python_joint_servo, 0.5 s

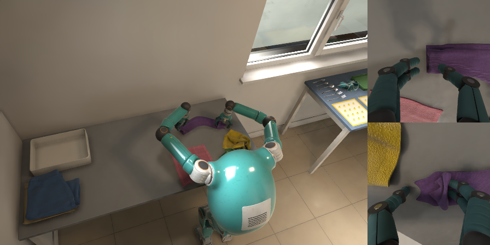R joints 83 53 -50 92 76 -94 -4, 554 -178 19, 4 5 -100, 56 83 6, 77, tips 0 -47 145, 12 46 147, -12 47 147. L joints 107 52 -79 82 -92 83 -17, 602 154 61, 10 5 -99, 33 -94 -1, 36, tips 0 27 145, 12 -26 146, -12 -26 147. Torso joints 403. Base. Camera -547 643 1567, 60 -26 -76, -33 -94 7
right.servo_j([1.445, 0.933, -0.870, 1.610, 1.319, -1.645, -0.068])
right.gripper.move(0.077)
right.move_thumb(0.000, -0.047, 0.145)
right.move_index(0.012, 0.046, 0.147)
right.move_middle(-0.012, 0.047, 0.147)
left.servo_j([1.875, 0.913, -1.373, 1.434, -1.614, 1.456, -0.294])
left.gripper.move(0.036)
left.move_thumb(0.000, 0.027, 0.145)
left.move_index(0.012, -0.026, 0.146)
left.move_middle(-0.012, -0.026, 0.147)
torso.move(0.403)
base.move(0.000, 0.000, 0.000)

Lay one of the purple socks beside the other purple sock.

right.servo_j([1.425, 0.951, -0.859, 1.635, 1.316, -1.624, -0.067])
right.gripper.move(0.076)
right.move_middle(-0.012, 0.046, 0.147)
left.servo_j([1.891, 0.998, -1.350, 1.483, -1.585, 1.490, -0.327])
left.move_thumb(0.000, 0.028, 0.145)
left.move_index(0.012, -0.026, 0.147)
